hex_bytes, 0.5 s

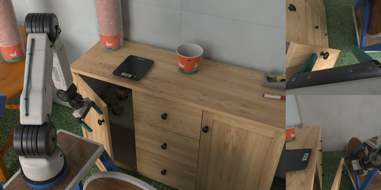R -287 1239 1347, 53 85 -6, -36 16 -92, 110. Camera 1948, -2 62 78, 100 3 0

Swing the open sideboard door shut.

9265789438838BE7CA000
